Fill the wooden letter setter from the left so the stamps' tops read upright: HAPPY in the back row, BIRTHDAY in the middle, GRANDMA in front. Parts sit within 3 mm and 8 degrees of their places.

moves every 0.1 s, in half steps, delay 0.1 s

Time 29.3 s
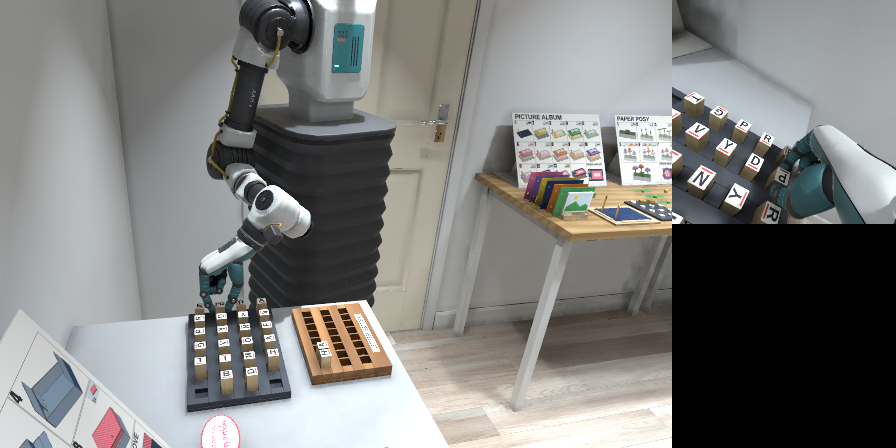C524 R452635449500598482403496475004t515533624i516561625m506544571r490540563l479539557e442588537

R502466500m500500497r500500497l500500498
R502446500i502489497m500500497r500500497l500500498
R506436499500494502500
R513440495500480502500m500500497r500501497l500501498
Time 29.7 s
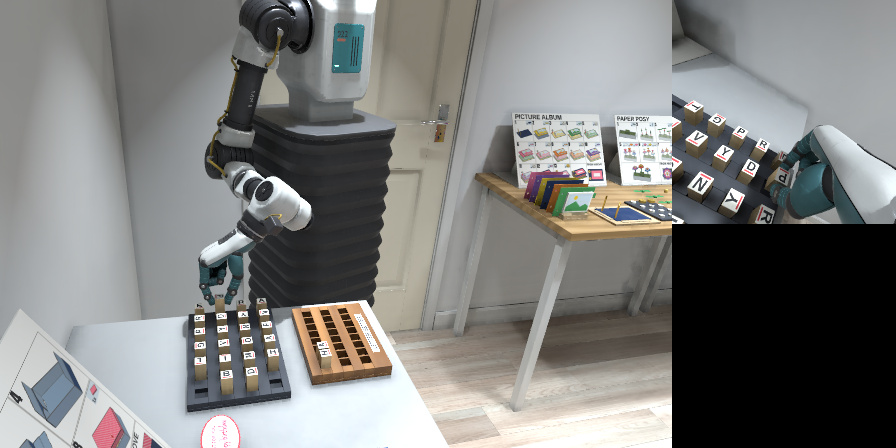C524 R452629449500598482403496475004t515534624i515562625m507544567r490540560l479540554e441588536

R523458491500462500500
R532480485500444500500
R538494484500432500500m500501498r499501499l500501499
R539498482500424500500
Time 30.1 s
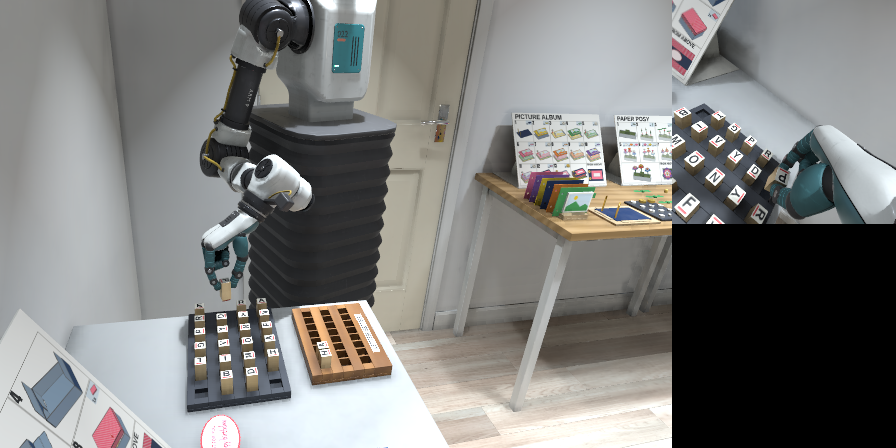C524 R456620447504598483412495453004t515534624i516562625m507544564r490541557l479541552e438587537

R541498481500422500500
R543498481500420500500r500501499
R545498481500420498500
R545498479500422498500
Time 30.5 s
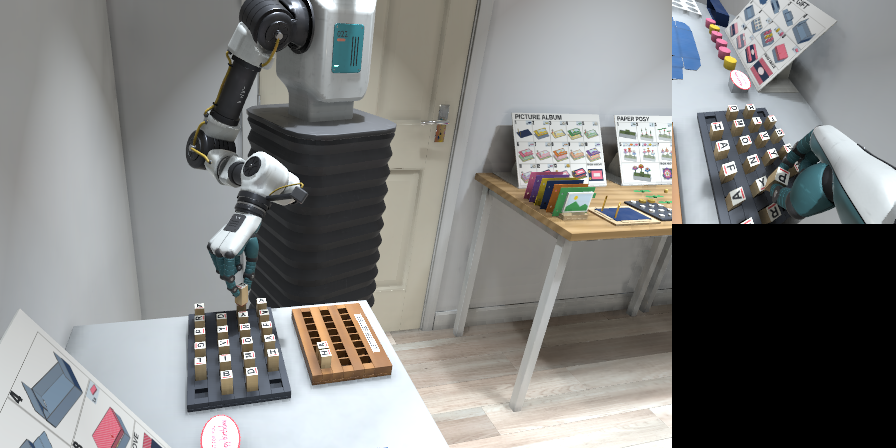C524 R464621444512599488449496414005t515534624i516562625m507545563r490542556l478542551e428583539

R545498479500422498500
R545496479500422498500
R545496479500422498500
R545498479500422498500
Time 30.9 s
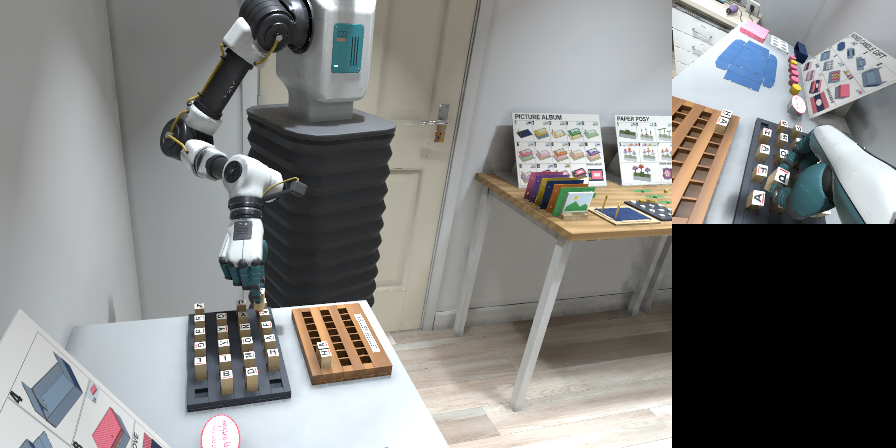C524 R473621440517599496502496400005t515534624i516562625m507545563r490542556l478542551e416576531

R545498479500420500500
R545498479502422500500
R547496478502422500500
R546496476502420500500
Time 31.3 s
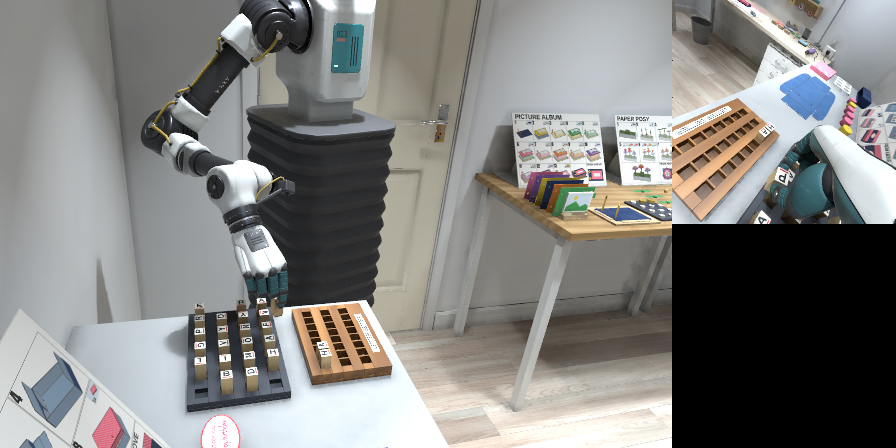C524 R482621436516599506554496416005t515534624i516562625m507545563r490542556l478542551e412570518

R545496479500420498500
R547496478500420498500
R547496480502422498500
R549496480502422500500
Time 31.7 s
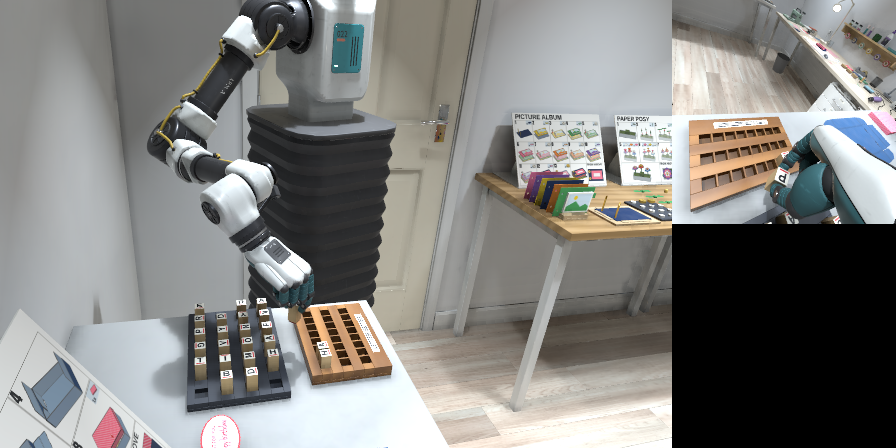C524 R490621432510599513590496458005t515534624i516562625m507545563r490542556l478542551e423572503

R545496483500426500500
R540494486500434500500
R529498490500448500500t502510497
R519504494500466500500
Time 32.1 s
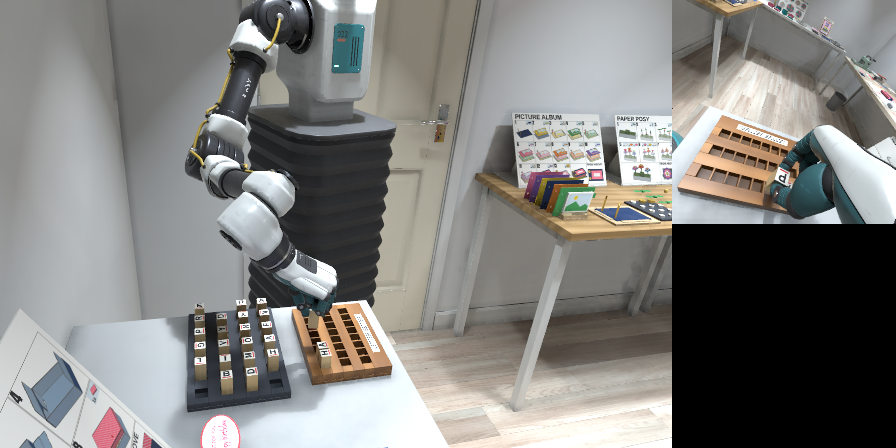C524 R499621429503598517600496508005t515534624i516562625m507545563r490542556l478542551e446574489

R512514498500482500500
R506526499500492500500
R502530500
R502524498
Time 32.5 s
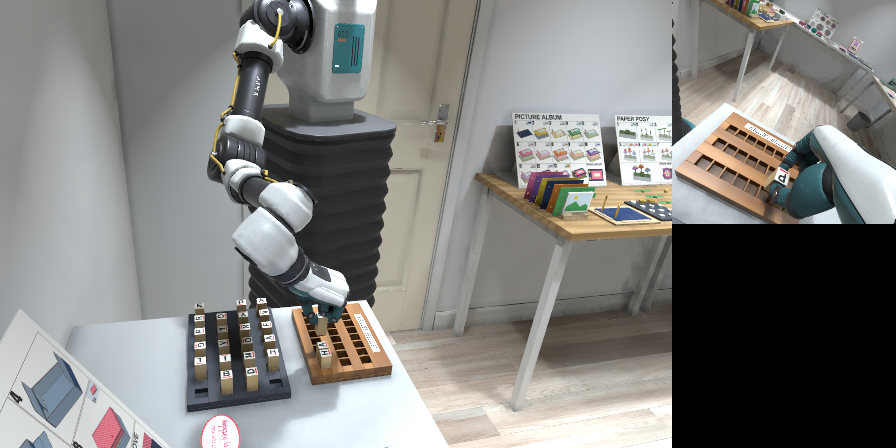C524 R502624427500598518597495525005t516533624i516562625m507545563r490542556l478542551e456573485

R502514498
hold
hold
hold
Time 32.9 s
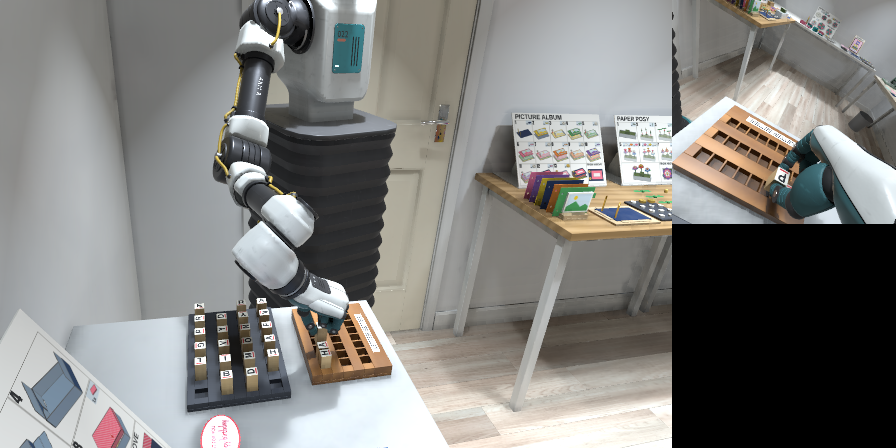C524 R502628427500598518597495525005t516533624i516562625m507545563r490542556l478542551e458572484

hold
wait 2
R499496504
hold
hold
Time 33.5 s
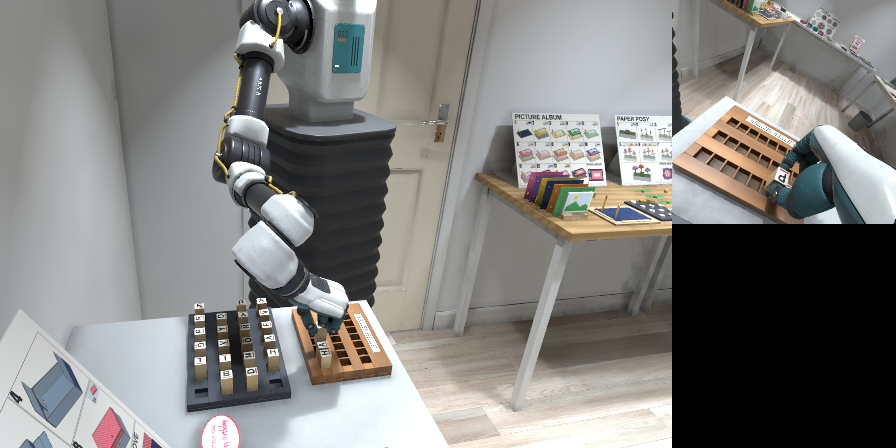C524 R502628427500598518597496525005t516533624i516562625m507545563r490542556l478542551e458573484

hold
R500498502
R500502500
R502506500
R502508502
R501508504
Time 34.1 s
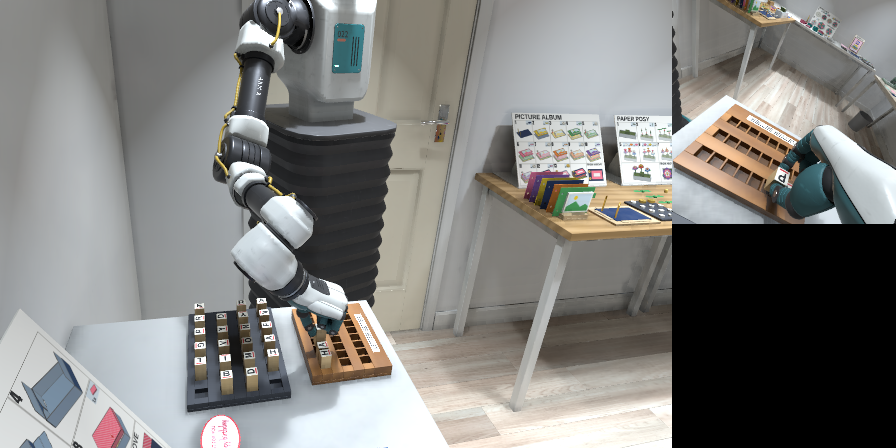C524 R502629426500598518597495525005t516533624i516562625m507545563r490542556l478542551e458572484

R500508502
R500508502
R500508502
R501506504
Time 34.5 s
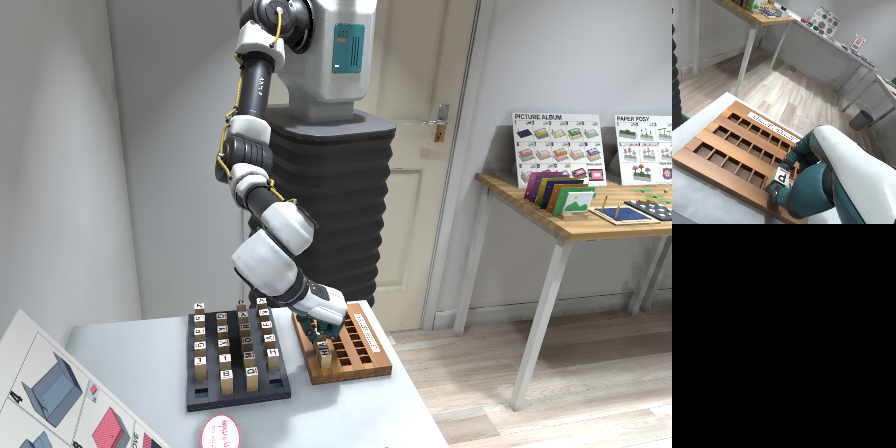C524 R502632426500598518597496525005t516533624i516562625m507545563r490542556l478542551e459572484

R501506504
R501508504
R502508502
R500504502t501505499i501494499
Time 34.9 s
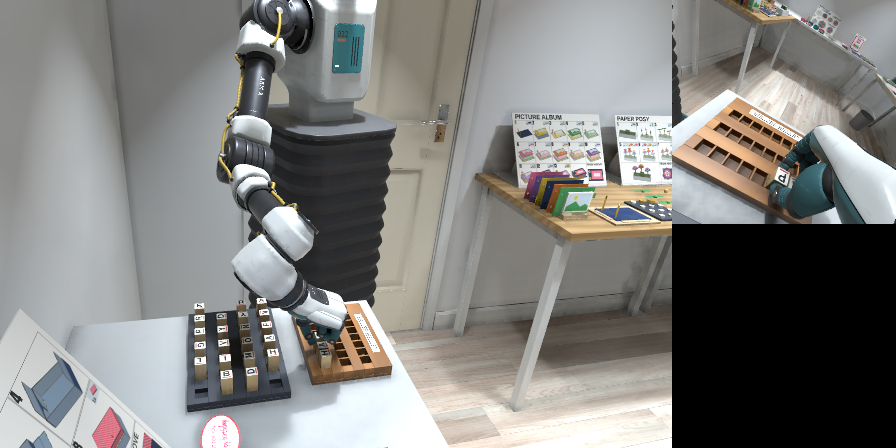C524 R502634427500598518597496525005t516533624i516562625m507545563r490542556l478542551e460572484

Rt500501500i500500501
R498492502t500498500i500502500
R498488502t500496499i500504499
R500486502t500493500i500506499m500500502r500499502l500499502
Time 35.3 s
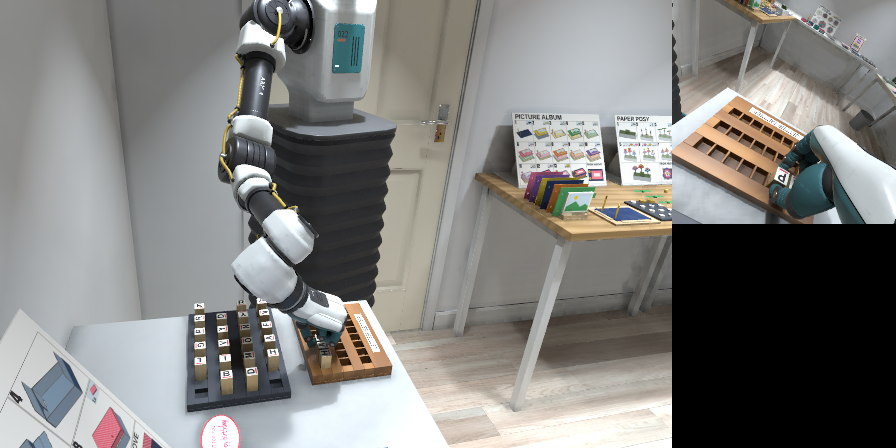C524 R502635426500598518597495525007t516532624i516563626m507545563r490542556l478542551e460572484

Ri499505500m500497504r500497503l500499504
R501494504t499496500i499502500m500500506r500499506l500499503
Rm500500506r500499504l501498503
Rm500500503l501498503
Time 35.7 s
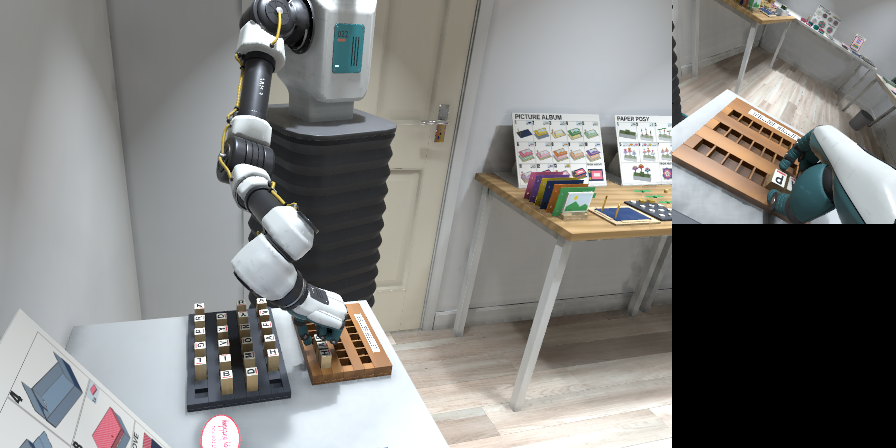C524 R502633426500598518597496525015t515526624i515569625m507543567r490540560l478540555e460572484

Rm500500502r500500502l501499504
R500484502m500500502r500500502
R500468502t500501500i500498500m499500504r500500504
R486460503498500500500t500502500r500500502
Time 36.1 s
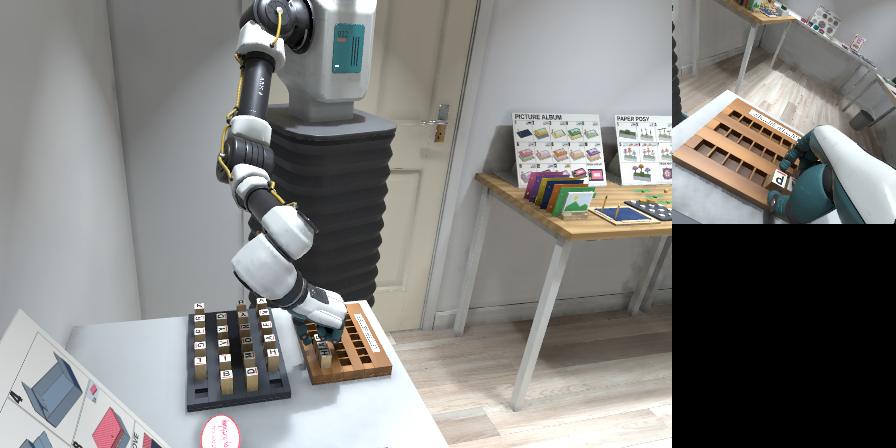C524 R502633426500598518597495525016t515525624i515568625m507544571r490540563l479539559e459572484

R464462503496500501500t500500501i500499500m500500502r500500502
R432468506494500499500t500501500i500498500
R409476504491500498500i500499500
R391486506491502498500t500503499i500497499
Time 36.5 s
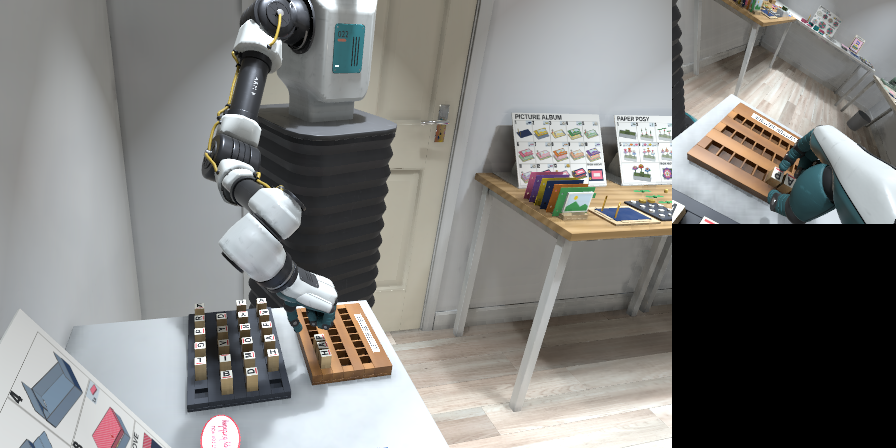C524 R495626426500599515597496525014t515526624i515567625m506543574r490540566l479539559e450572486

R385492505491502496500t500500501i500499500
R381496506489500496500t500502500i500498500r500500499
R380496504489500498500t501506499i501494499m500500498r500501498l500501499
R389500504489500498500t500501500i499500500m500500501r500501500l500500501
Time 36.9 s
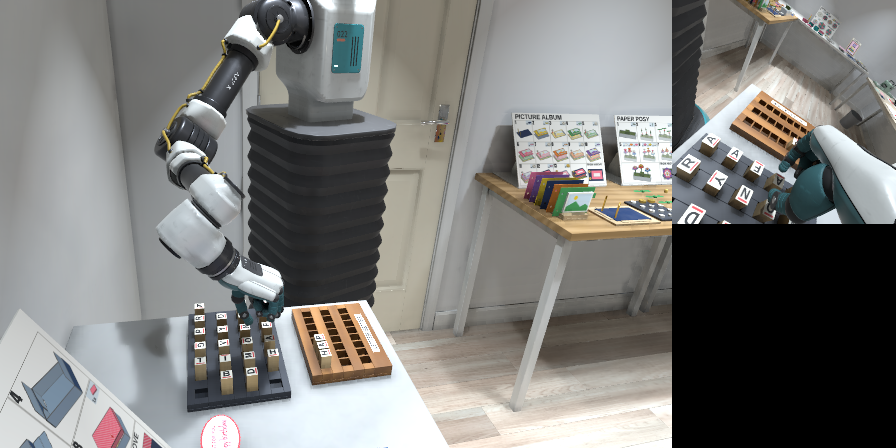C524 R472624427502600508597496525012t515527624i515565625m507543574r490540566l479539559e427565489

R403506503491500498500i499502500m500500501r500500501l500500501
R427514504493500497500
R449520502496500499500
R472516504
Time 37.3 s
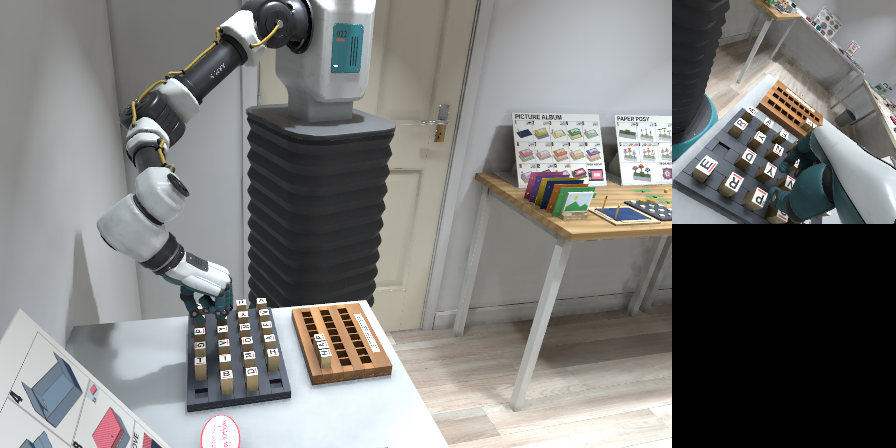C524 R451626427504600502597496525010t515529624i515565625m507543574r490540566l479539560e413555491

hold
R500498502
hold
hold
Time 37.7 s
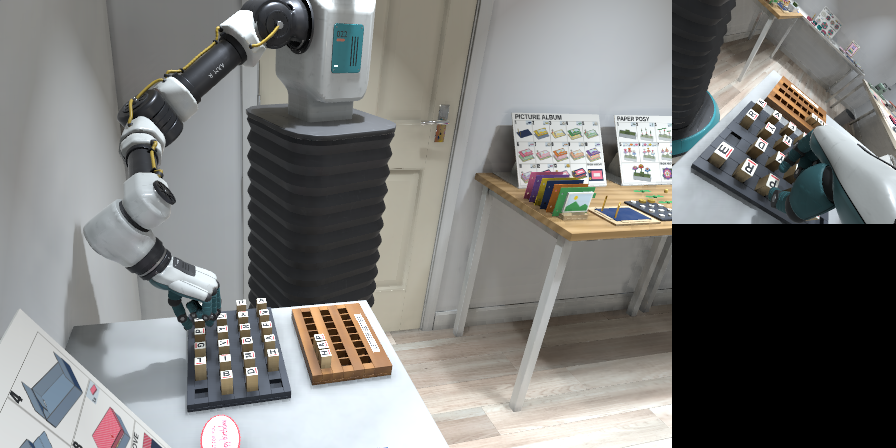C524 R448628427504600501597496525011t515529624i515565625m507543574r490540566l478539560e412555491

hold
hold
hold
R504496501
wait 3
R500510502
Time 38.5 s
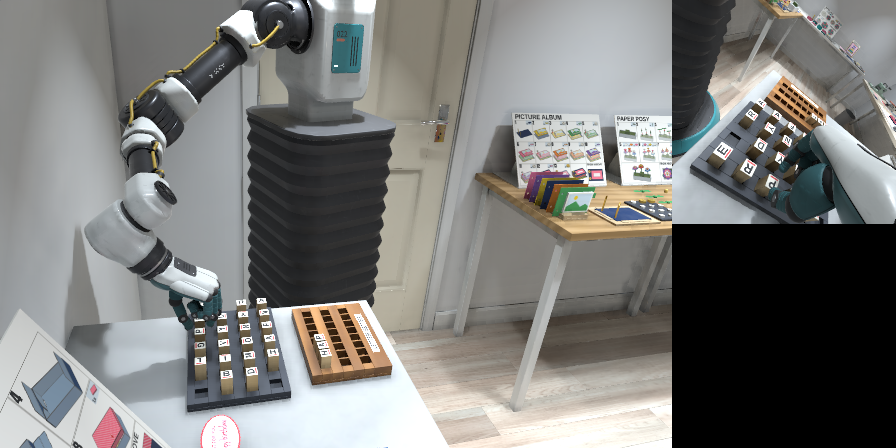C524 R448628427504600501597496525011t515529624i515565625m507543574r490540566l478539560e413555491

R500522502
R502526502
R502522502t500505500i501497501
R501514504
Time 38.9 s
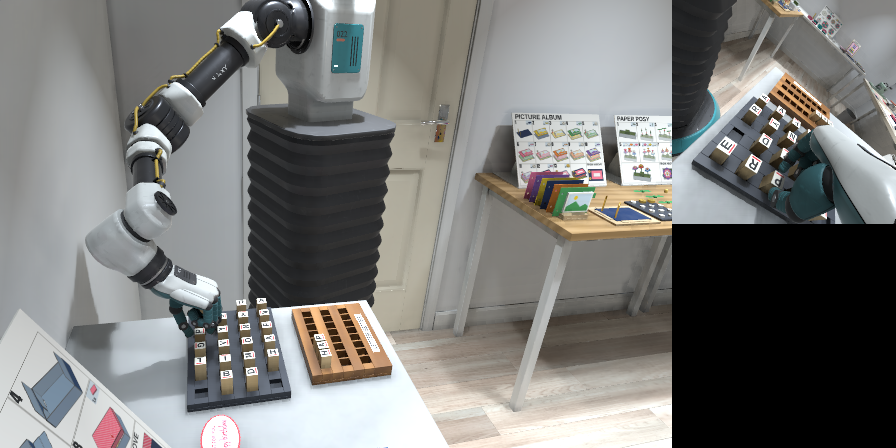C524 R448633427504600501597496525010t515529624i515565625m507543574r490540566l478539560e416558491

R501508504t500505500i501496500
Rt499500500i500495500
Rt500504498i500494498m500500499r500500499l500500499
Rt501509497i501491497m500500497r500500497l501500498
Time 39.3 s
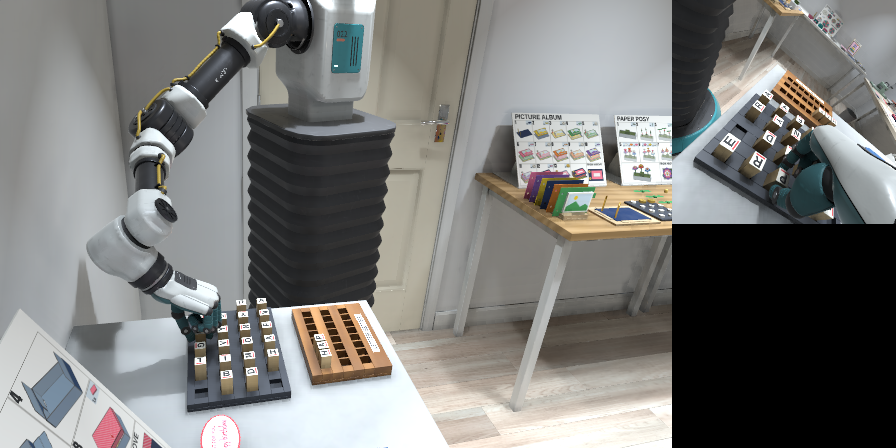C524 R448635427504600501597496525006t515531625i516562626m507543574r490540566l478539560e417560491

Rt502514496i502489496l501500497
Rm500500497r500500497
R502492502t501512497m500500497r500500497l501500497
R502482502t501511497m500500497r500500497
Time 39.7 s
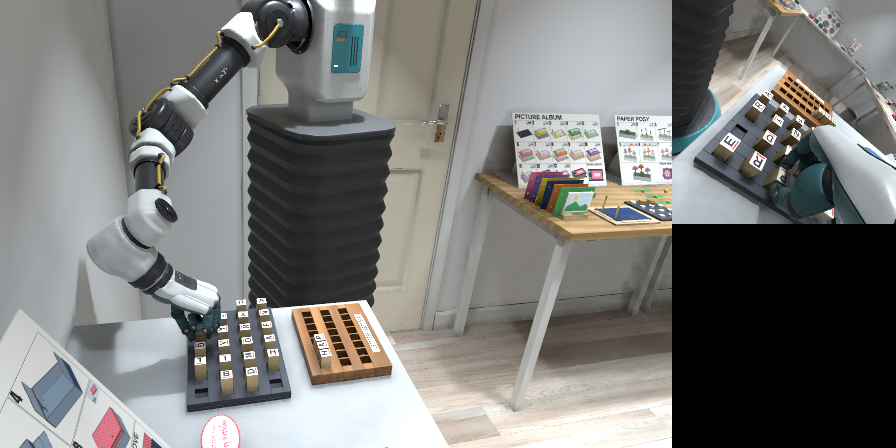C524 R448635427504600501597496525003t515534624i516560625m507544571r490540563l479539557e417560491

R502464502t501510497m500500497r500500497l500500498
R500442502m500500497r500500497l500500498
R513434504
R534440505m500500497r500501498l500501498
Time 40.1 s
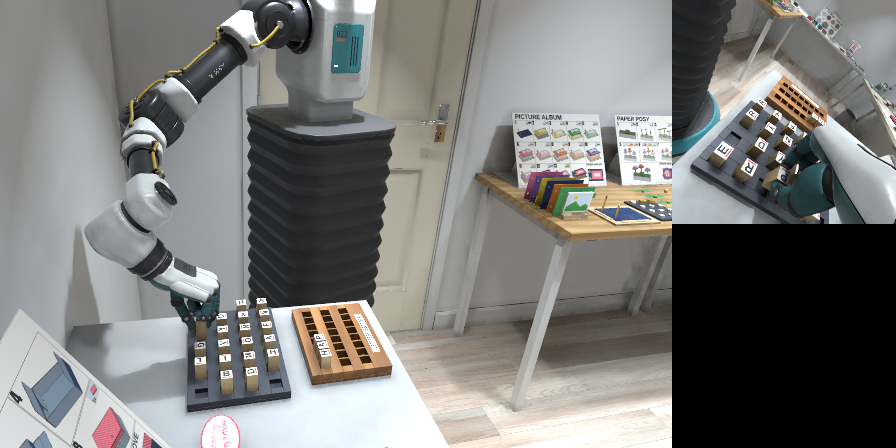C524 R448627427504600501597496525002t515535624i516560625m507544567r490540559l479539554e413556491

R561458510
R586478511
R607492513m500501498r499501499l500501499
R617498515
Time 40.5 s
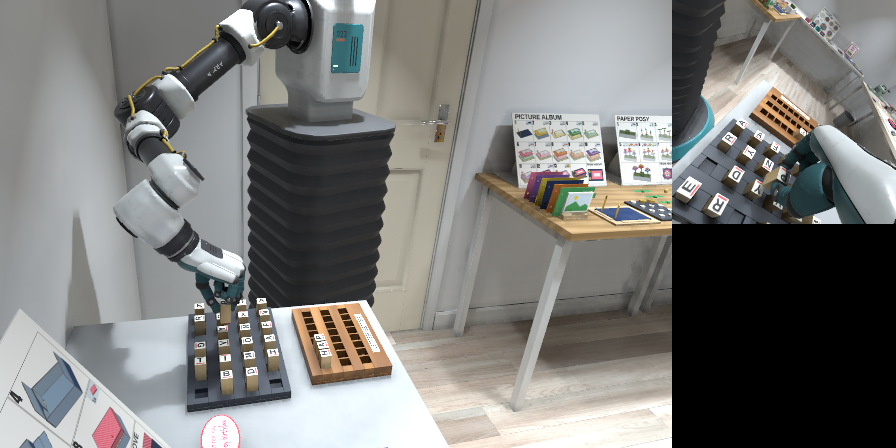C524 R461620429504600501597496525002t515535624i516560625m507544565r490541558l479540552e411554492

R619498515
R622496516r500501499l500501499
R613496514
R600496512
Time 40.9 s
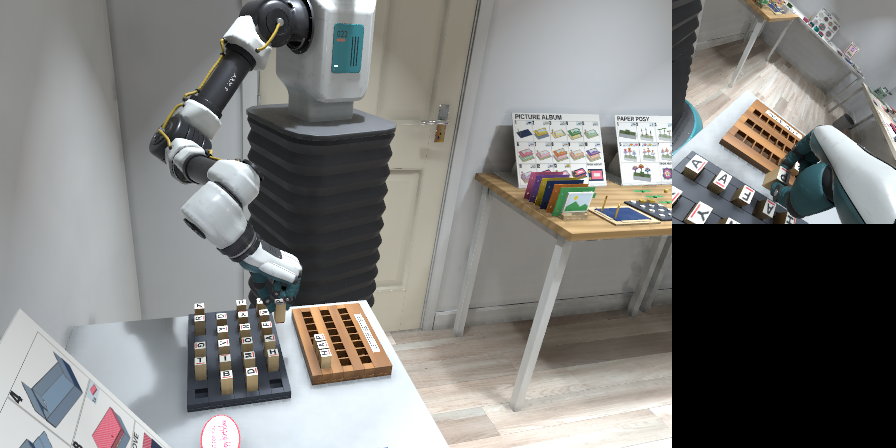C524 R485620432504600501597496525003t515535624i516560625m507545563r490542556l478542551e425568493

R578500511
R553506510
R529516504
R510528500
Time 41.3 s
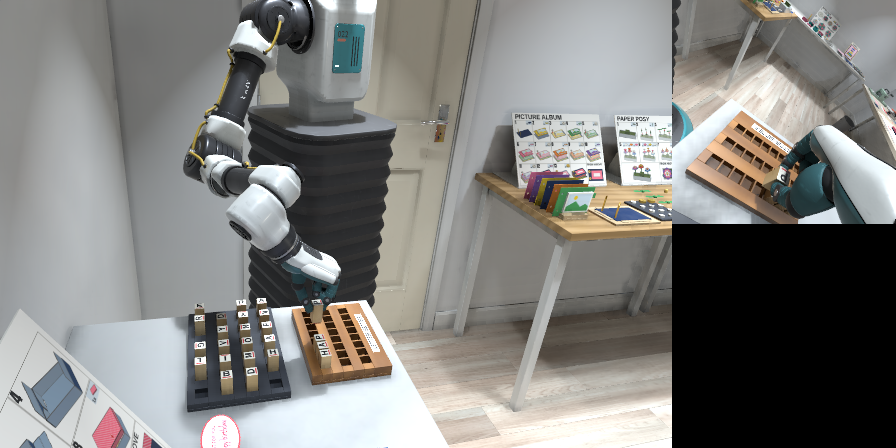C524 R500621433504600501597496525003t515535624i516560625m507545563r490542556l478542551e441576495

R504532497
R502526498
R504514497
R502504500
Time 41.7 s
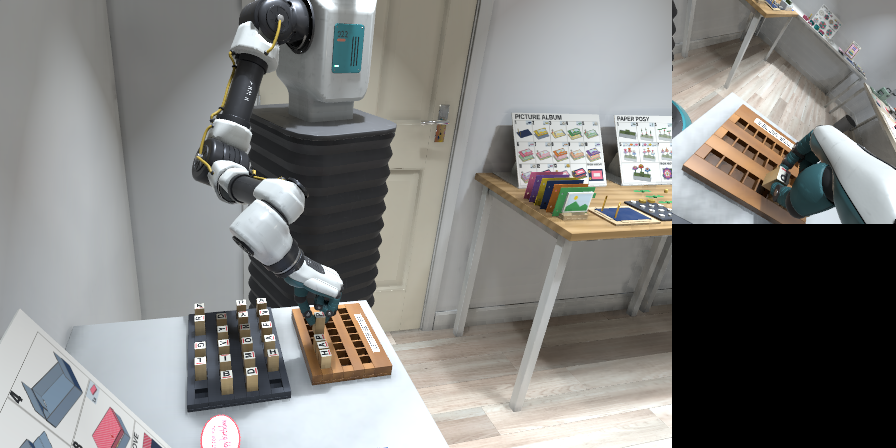C524 R500628433504600501597496525003t515535624i516560625m507545563r490542556l478542551e445578496

hold
hold
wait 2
R498498502
hold
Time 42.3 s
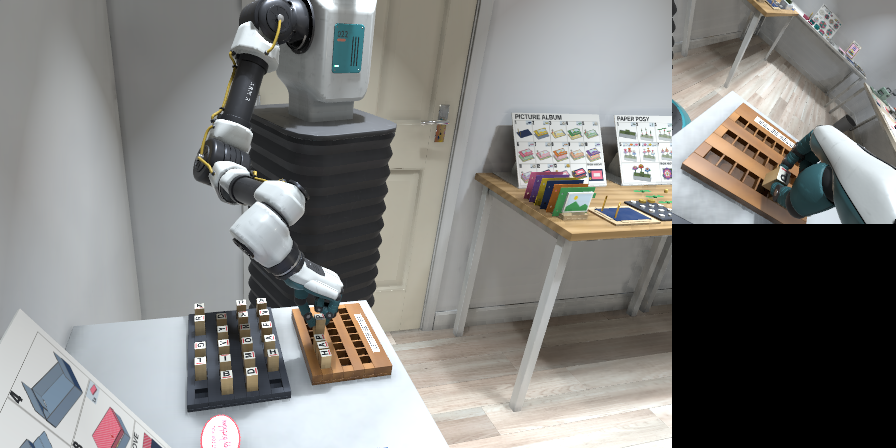C524 R501628432504600501597496525002t515535624i516560625m507545563r490542556l478542551e446578496

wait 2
R500498500500502500500
R500502498
R500506498500502500500
R502508500
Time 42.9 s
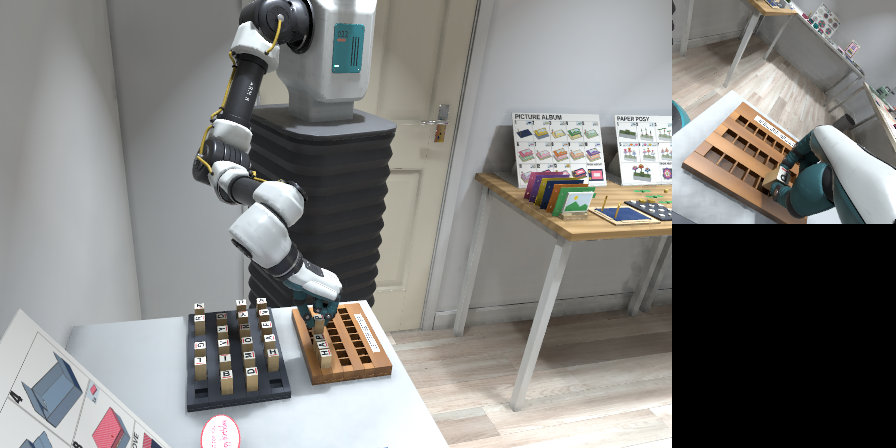C524 R500629432504600501597496524002t515535624i516560625m507545563r490542556l478542551e445578496

R502508502
R500508502
R500508502
R500510502
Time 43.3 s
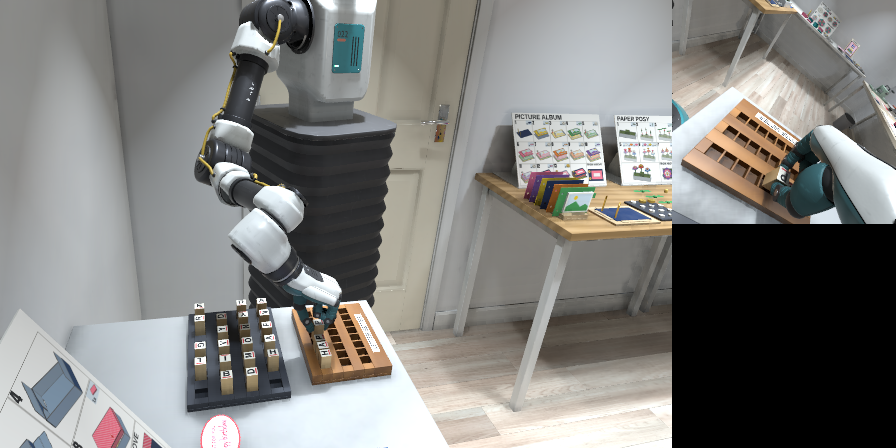C524 R500631432504600501597496524002t515535624i516560625m507545563r490542556l478542551e446578496

R502508502
R502508502
R500508502
R501508504t502509497r500501499
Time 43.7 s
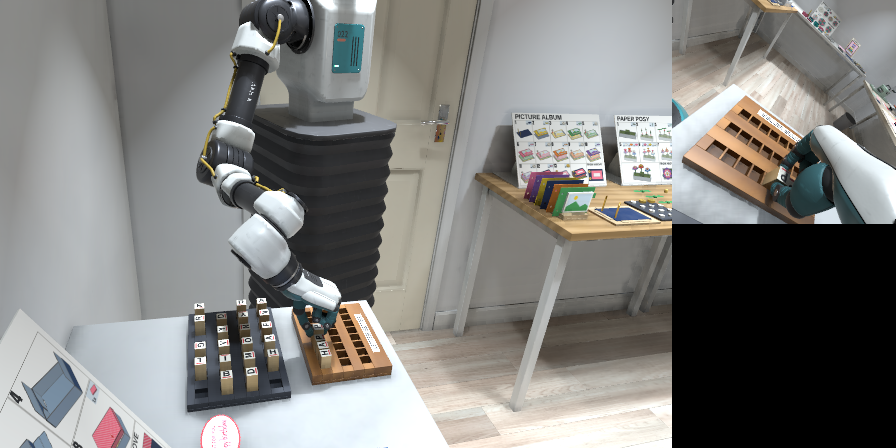C524 R500633432504600501597496524003t515535624i516560625m507545563r490542556l478542551e447578496

R500506502t501506498i500494498r500501500
Rt500501500i500499500r500499500
R500494502t499498500i500502500r500499500
R500488502t499497500i500504500
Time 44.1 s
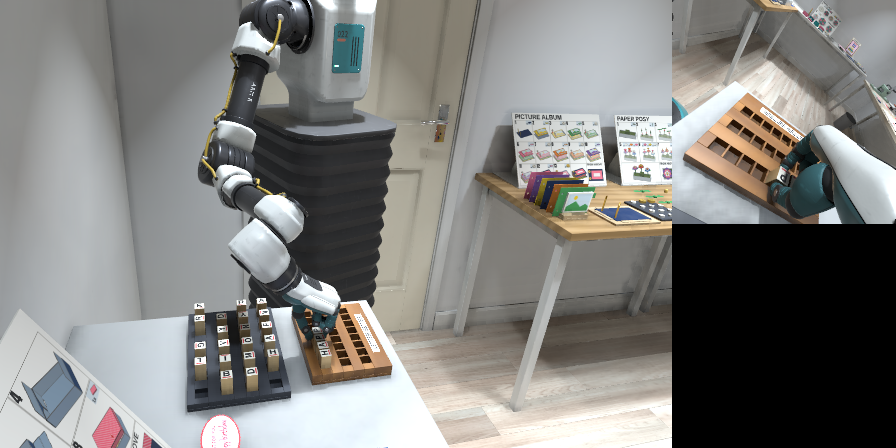C524 R500635432504600501597496524003t516534624i516560625m507545563r490543556l478542551e448579496

R500488502t500493500i500507500m500500502r500499502l500499501
R500490502t500493500i500507500r500499506l500498504
Ri499504500m500498507r500499504l501497504
Ri499501500m499498508r500500503l501499505
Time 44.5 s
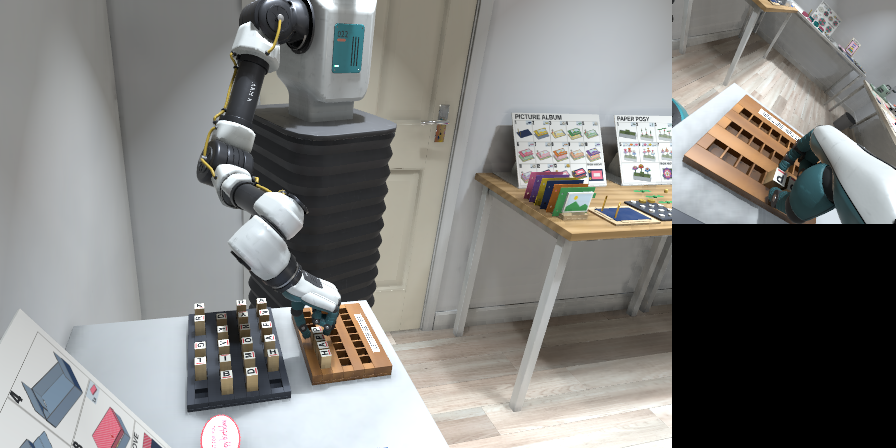C524 R500634432504600501597496524012t515529624i516566625m507545564r490541557l478541551e447579496

Rm499499507r500500502
Rm500501504l500500503
R500488502m500501502r500500502
R500472502r500500502l500500502
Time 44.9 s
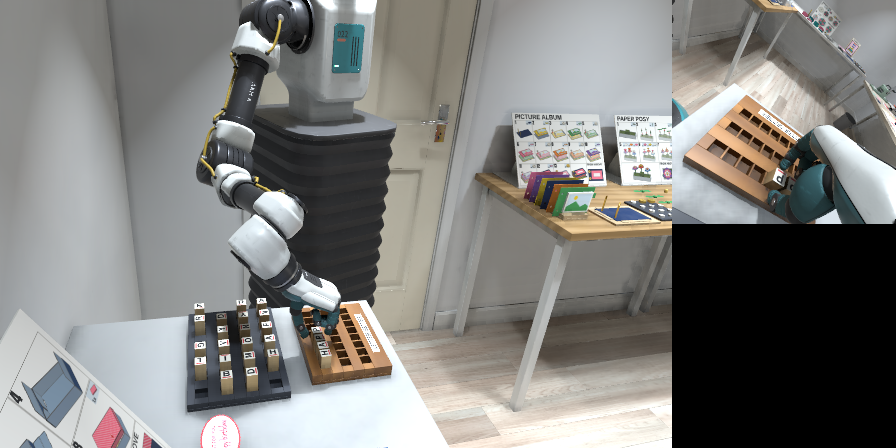C524 R500633432504600501597496524016t515525624i515569625m506543573r490541562l479539557e447578496

R495460503498508500500t500502500i500497500r500500503
R483460506498522500500t501506499i501493499m500500499r500500501l501500500
R467468511500542500500t500501500i500497500m500500501r500500502l501500501
R454476515500558500500t500505499i500494499m500500499r500500499l500500499
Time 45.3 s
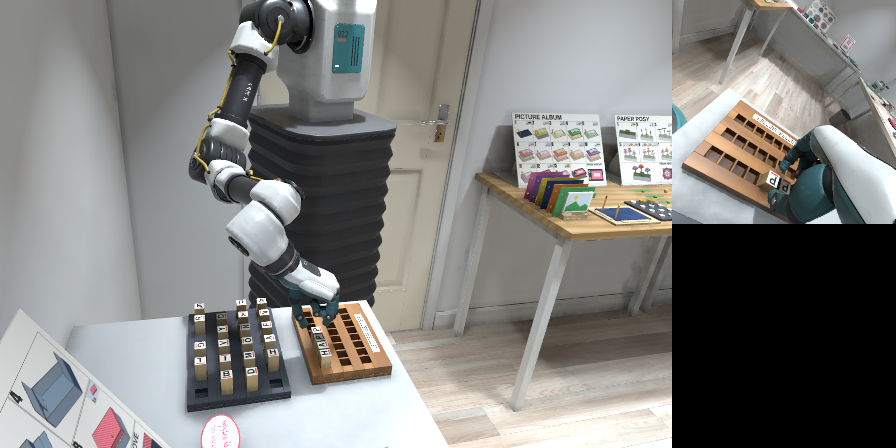C524 R498627432504600500598496517012t515527624i515566625m506543573r490541565l479539559e441578497

R445484519500570500500t500499500i500499500m500500501r500500501l500500501
R441492520500578500500t500504500i500495499m500500499r500500499l500500499
R439496521500582498500t500498501i500503501m500500501r500500501l500500501
R441498520500582498500
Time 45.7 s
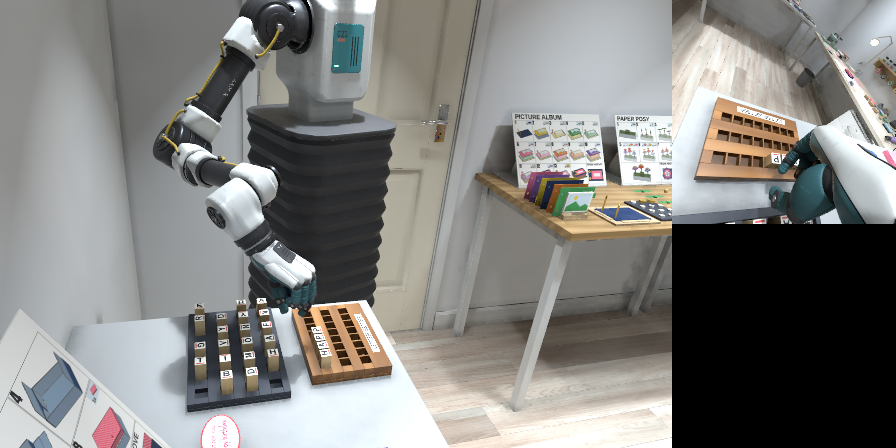C524 R487624435503600499596497471008t515530624i516562625m506543573r490540565l479539559e420572508

R441498520498582500500
R440498518498582500500
R442502518498578500500
R448508515500570500500
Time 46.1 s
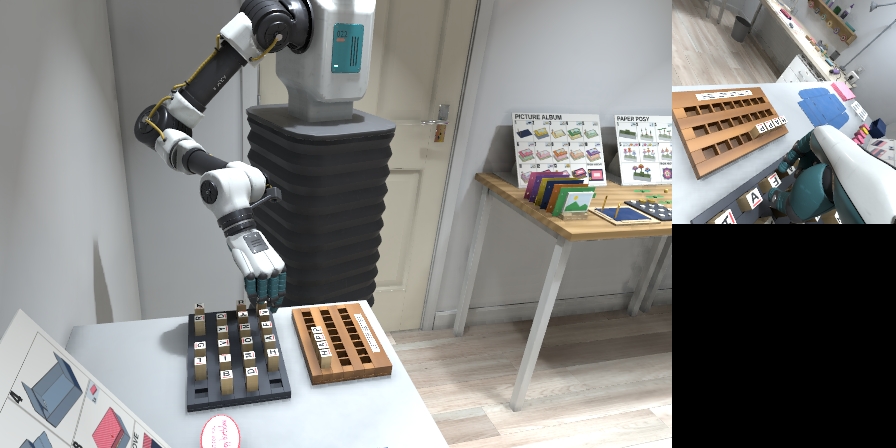C524 R475624439503600497565496424011t515528624i516565626m506543574r490540566l478539560e408567521

R457516511500558502500
R469522508500542502500
R483520506500526502500
R492512502
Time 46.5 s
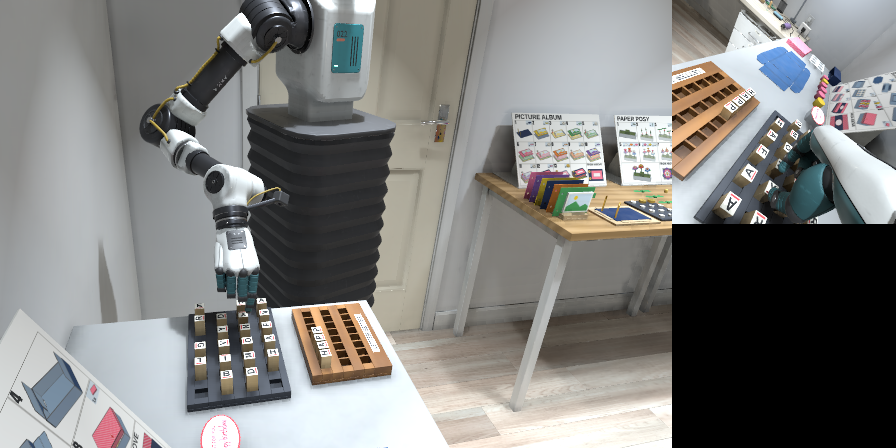C524 R466626441502600496532495405011t515528624i516565626m506543574r490540566l478539560e409569530

hold
hold
hold
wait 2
R504498499
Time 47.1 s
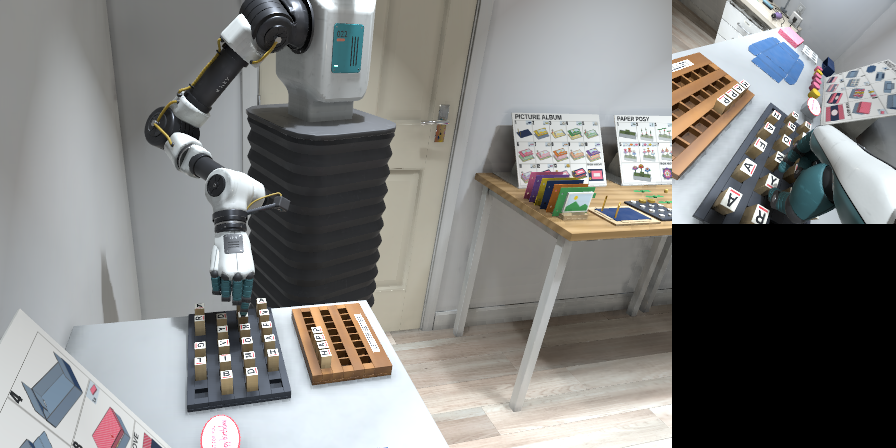C524 R464628441501600496525496403011t515528624i516565626m506543574r490540566l478539560e410571531

R505498497
hold
hold
hold
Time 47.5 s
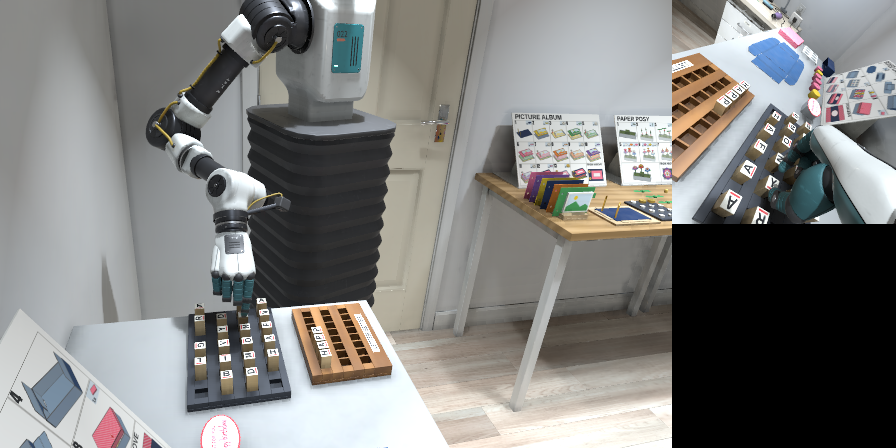C524 R465628441501600496525496403011t515528624i516565626m506543574r490540566l478539560e411571531

R502512502
R501524504
R503528504
R504522499t500505500i500494500
